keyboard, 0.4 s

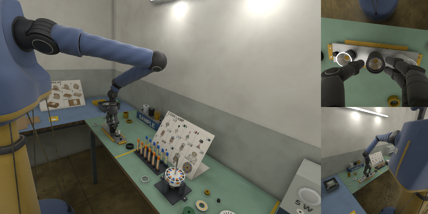R -328 646 1181, 1 100 0, -68 0 73, 54, tips 0 -39 176, 15 38 178, -15 38 178. Base. Camera 730, 4 36 93, 100 -10 0

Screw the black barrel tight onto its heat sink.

> d1 w1 q42
